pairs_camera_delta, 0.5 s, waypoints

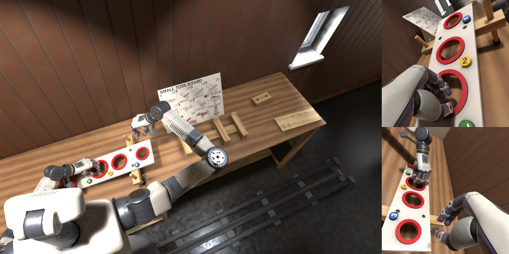R -250 34 1230, -6 55 84, -99 -11 0, 15, tips 15 32 125, 23 61 125, 6 62 126, -10 40 66, -21 39 59. L -528 248 1353, 23 47 85, -70 69 -19, 11, tips 16 -35 124, 21 -61 125, 4 -62 126, -12 -62 122, -28 -64 109. Base. Camera 1362, 6 -54 -84

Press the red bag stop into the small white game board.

R: position x=-1 y=+0 z=+0 rotation rx=-0.1 ry=+0.1 rz=-0.2 grip=+1 thumb thumb_x=+0 thumb_y=+0 thumb_z=+0 index index_x=+0 index_y=+0 index_z=+0 middle middle_x=+0 middle_y=+0 middle_z=+0 ring ring_x=+0 ring_y=+0 ring_z=+0 little little_x=+0 little_y=+0 little_z=-1 | L: position x=-60 y=+26 z=-21 rotation rx=-0.2 ry=+0.0 rz=+0.1 grip=+8 thumb thumb_x=-2 thumb_y=+9 thumb_z=+1 index index_x=+0 index_y=+1 index_z=+0 middle middle_x=-1 middle_y=+0 middle_z=+0 ring ring_x=+0 ring_y=+0 ring_z=+0 little little_x=+0 little_y=+0 little_z=+0 | base forward=+0 left=+0 turn_left=+0.0
